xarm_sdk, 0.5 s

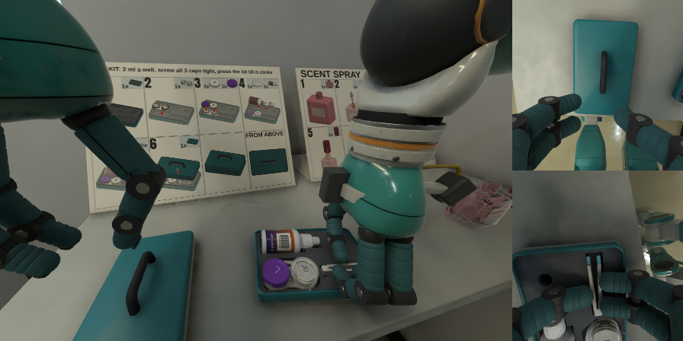R 297 -159 19, -2 2 -100, -97 23 3, 4, tips 0 -12 129, 12 9 131, -12 9 131. L 316 76 117, 0 1 -100, -1 -100 -1, 30, tips 0 24 146, 12 -23 147, -12 -23 147. Base. Head -14 26. Camera 194 -23 217, 87 -22 -44, -25 -97 0
right.set_servo_cartesian([297.4, -158.8, 19.2, 178.4, 0.8, -103.6])
right.set_gripper_position(26)
right.move_thumb(0.0, -12.0, 129.3)
right.move_index(11.5, 9.1, 130.7)
right.move_middle(-11.5, 8.8, 130.8)
left.set_servo_cartesian([315.6, 76.0, 117.1, -179.6, 0.0, -0.8])
left.set_gripper_position(199)
left.move_thumb(0.0, 23.8, 145.6)
left.move_index(11.5, -22.9, 146.9)
left.move_middle(-11.5, -22.9, 146.7)
base.move(0.0, 0.0, 0.0)
head.move(-14.2, 25.8)

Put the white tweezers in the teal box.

right.set_servo_cartesian([297.4, -158.9, 19.1, 178.4, 0.8, -103.6])
right.set_gripper_position(51)
right.move_thumb(0.0, -14.2, 129.4)
right.move_index(11.5, 12.1, 130.7)
right.move_middle(-11.5, 11.8, 130.8)
left.set_servo_cartesian([315.7, 76.0, 117.2, -179.7, 0.0, -0.8])
left.set_gripper_position(202)
left.move_thumb(0.0, 23.3, 145.5)
left.move_index(11.5, -22.3, 146.6)
left.move_middle(-11.5, -22.4, 146.6)
head.move(-14.3, 25.7)
